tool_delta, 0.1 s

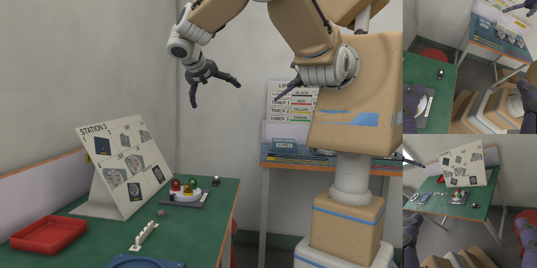R 357 29 1282, -80 50 -34, -11 44 89, 126, tips 0 -74 146, 0 74 147. L 43 32 905, 39 57 73, 89 -44 -13, 126, tips 0 75 146, 0 -74 147. Base. Camera 395, 0 17 99, 100 -1 0

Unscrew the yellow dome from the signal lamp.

R499500498500500500500 L500502500500500500500 B503515461
